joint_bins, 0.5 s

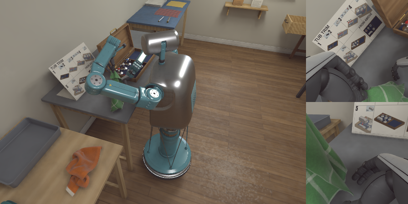R joints 86 46 -96 133 37 -51 117, 414 -16 872, -19 66 -73, 98 5 -20, 45, tips 15 17 124, 24 77 125, 7 77 125. L joints 126 27 -75 111 96 -100 75, 424 62 1120, -21 4 -98, -96 17 21, 0, tips 14 -34 124, 24 -45 124, 6 -48 126. Torso joints 226. Base. Camera -146 954 1824, 22 -69 -69, -95 -31 1

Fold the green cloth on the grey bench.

126 127 128 128 126 127 129 120 128 128 128 128 128 128 128 128 128 128 128 128 128 128 128 128 0 128 128 128 128 128 128 128 128 128 128 128 128 128
